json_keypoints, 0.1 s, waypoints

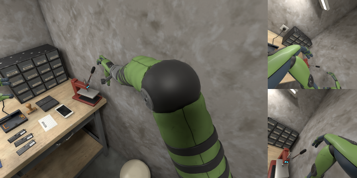R 772 61 308, 58 26 -77, 70 32 64, 118, tips 15 -28 141, 23 110 144, 6 111 144. L 516 381 437, 54 -83 -15, -83 -55 11, 118, tips 15 27 141, 23 -110 144, 6 -110 144. Camera 57 -10 761, 77 -11 -63, -14 -99 0
{"right": {"points": [701.9, 29.8, 400.1, 723.3, 39.2, 263.6, 820.3, 82.7, 351.7], "thumb": [15.1, -28.1, 140.7], "index": [22.7, 110.2, 144.1], "middle": [6.0, 110.8, 143.5]}, "left": {"points": [451.9, 480.7, 454.3, 459.4, 342.8, 444.3, 573.4, 419.3, 429.1], "thumb": [15.1, 27.5, 140.9], "index": [23.2, -110.2, 143.8], "middle": [6.1, -110.3, 143.7]}}

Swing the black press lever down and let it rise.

{"done": true}
